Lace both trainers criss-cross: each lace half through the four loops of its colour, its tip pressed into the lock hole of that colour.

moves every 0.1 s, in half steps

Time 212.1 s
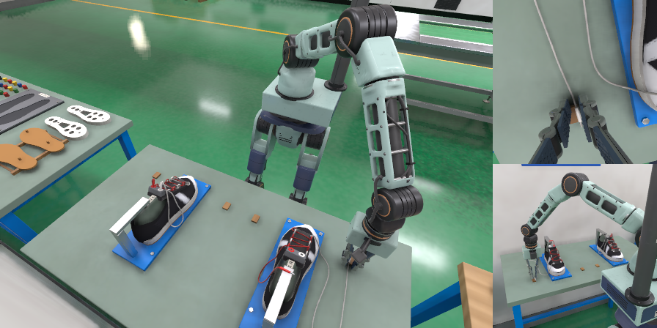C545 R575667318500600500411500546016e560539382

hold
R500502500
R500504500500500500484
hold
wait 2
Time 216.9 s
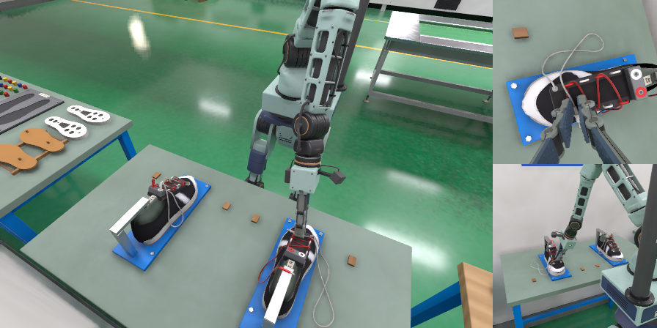C545 R538647332498587452460455420012e549508405

hold
R501492504502502506500
R503482508505504511500
R504476512507508514500
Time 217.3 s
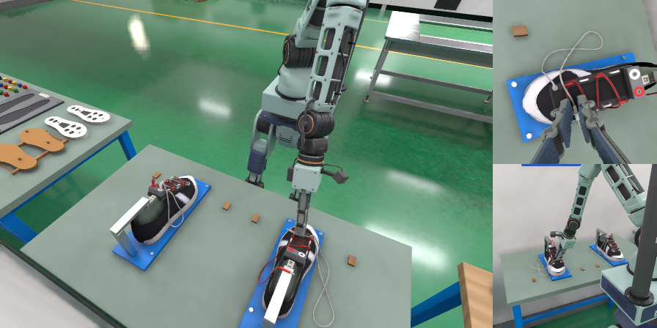C545 R538645333494588453460455420012e553507407

R499480513509510516500
R491494511507510517500
R481508511506508515500
R486508507504504509500
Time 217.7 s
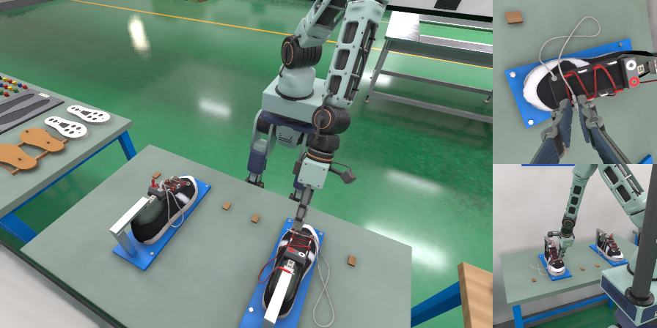C545 R536644336480589459460454420012e565508409

hold
hold
R500502500
R498502501
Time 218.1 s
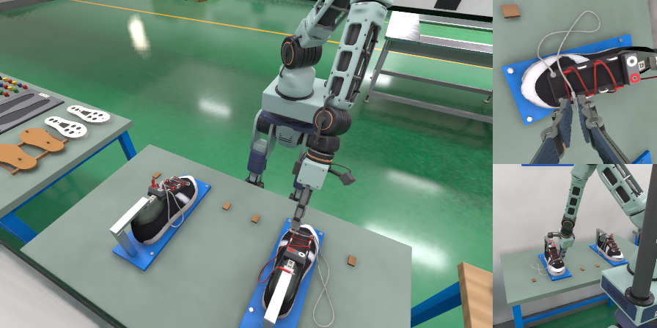C545 R536644336479589460460454420012e566508409

R482506505
R470510509
R472520502
R485524493
